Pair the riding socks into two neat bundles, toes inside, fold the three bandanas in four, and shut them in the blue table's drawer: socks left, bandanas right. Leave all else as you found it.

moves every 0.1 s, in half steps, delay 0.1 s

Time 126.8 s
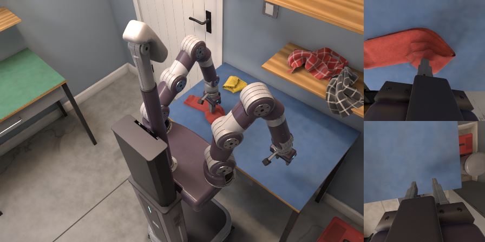C550 R584794431522595522571500429040e541677412 L512822534500600500558500418000e493701516

L497516499
L497510499
hold
hold
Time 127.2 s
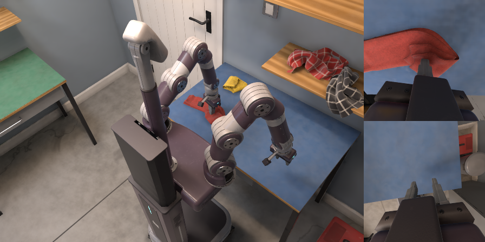C550 R584794431522595522571500429040e541677412 L512826534500600500558500418000e494703517

L500498500
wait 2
L497500499
hold
L499502498
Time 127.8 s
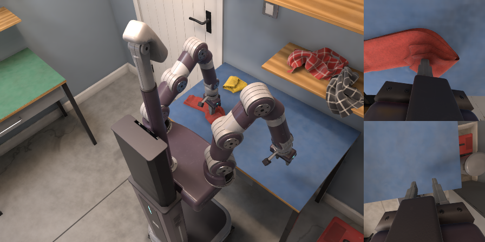C550 R584794431522595522571500429040e541677412 L512826534500600500558500418000e494703517

hold
hold
L497500499
L497502499
hold
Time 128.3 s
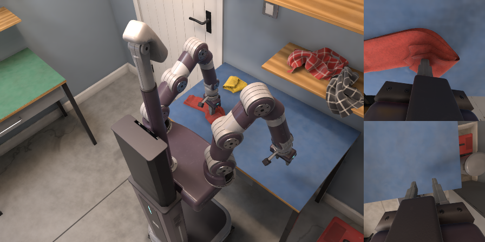C550 R584794431522595522571500429040e541677412 L512826534500600500558500418000e495704518

L500502500
hold
hold
L497500499
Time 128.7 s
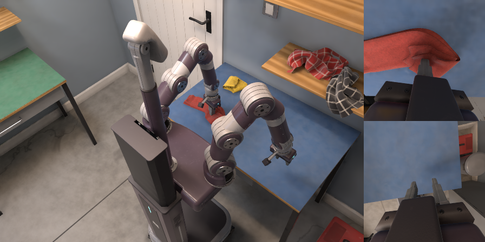C550 R584794431522595522571500429040e541677412 L512827534500600500558500418000e495704518

L497502499
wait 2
L500500500
L503500501
L508500502
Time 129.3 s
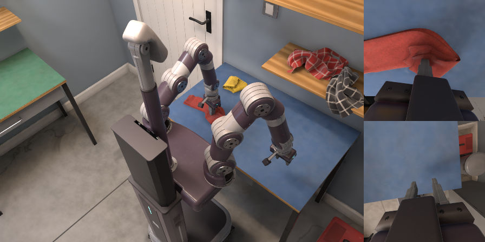C550 R584794431522595522571500429040e541677412 L512827534500600500558500418000e495704518

L511502503
L514502504
L514500504
L512500505
